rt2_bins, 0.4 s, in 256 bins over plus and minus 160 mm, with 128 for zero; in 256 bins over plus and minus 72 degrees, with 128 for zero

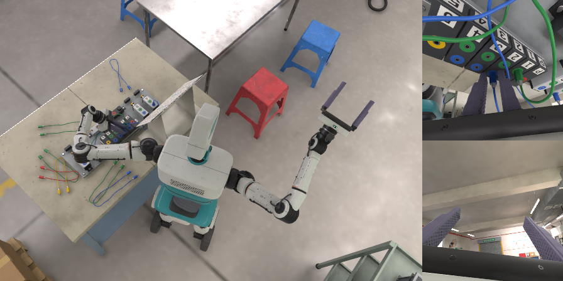R 382 -535 861, 74 -25 63, -13 -96 -23, 128. L 233 498 81, 20 -57 -80, 92 38 -4, 22. Base. Camera -581 -115 1995, 44 5 -90, 31 -94 10

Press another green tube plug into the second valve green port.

0 128 128 128 128 128 128 0 124 139 148 127 129 127 200 128 128 128
